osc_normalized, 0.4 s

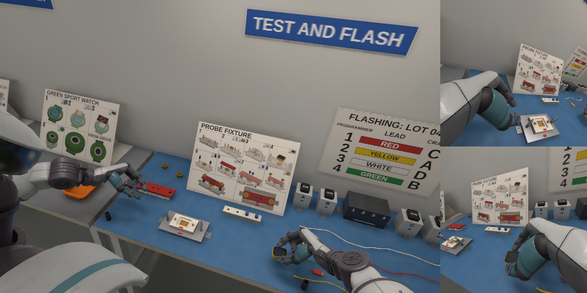R 611 -356 66, -19 66 -73, 96 28 0, 18, tips 22 30 153, 23 84 155, 9 54 84. L 535 170 130, 13 -78 -61, -99 -17 0, 8, tips 21 -38 154, 23 -78 155, 9 -54 93. Camera 50 -398 858, 72 37 -59, 49 -87 4

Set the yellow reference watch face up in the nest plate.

[-0.059, 0.427, 0.400, 0.005, -0.009, -0.035, 0.95, 0.003, 0.025, -0.005, 0.003, -0.026, -0.008, 0.000, 0.007, -0.022, 0.000, 0.000, 0.000, 0.000, 0.000, 0.000, 0.88, 0.000, 0.000, 0.000, 0.000, 0.000, 0.000, 0.000, 0.000, 0.000]
